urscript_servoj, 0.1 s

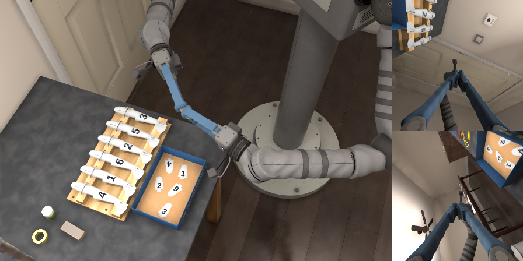R joints 44 34 -57 97 -71 35 -152, 568 51 239, 23 96 -12, -22 -7 -97, 0. L joints 27 41 -35 96 145 -50 35, 564 81 236, 29 -96 1, 22 8 97, 1. Camera 837 631 1217, -23 -44 -87, -84 54 -5
servoj([0.7726, 0.5960, -0.9922, 1.6859, -1.2397, 0.6133, -2.6507]) # right
rq_move(255) # right
servoj([0.4649, 0.7159, -0.6105, 1.6838, 2.5300, -0.8689, 0.6132]) # left
rq_move(254) # left

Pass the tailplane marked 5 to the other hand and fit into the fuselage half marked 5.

servoj([0.7723, 0.5958, -0.9910, 1.6861, -1.2383, 0.6133, -2.6511]) # right
servoj([0.4642, 0.7154, -0.6107, 1.6828, 2.5294, -0.8694, 0.6122]) # left
rq_move(221) # left
